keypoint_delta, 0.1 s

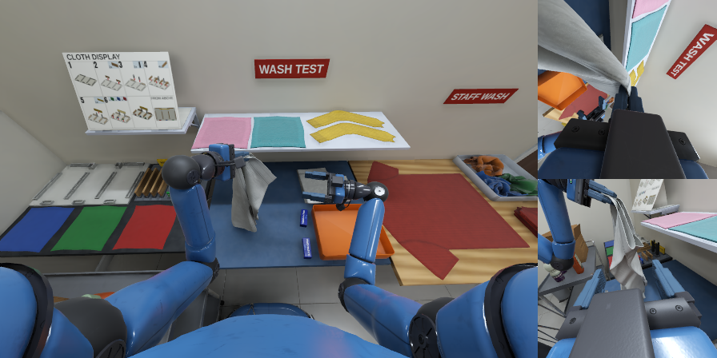R 137 506 399, -97 9 22, 23 -1 97, 85. L -81 392 425, 48 47 74, 2 -85 53, 7. Base. Head 0 50. Camera 1688, 0 77 64, 100 0 0

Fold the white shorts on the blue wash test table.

R500500500500500500500500500 L500500499500502500500494505 B500500500
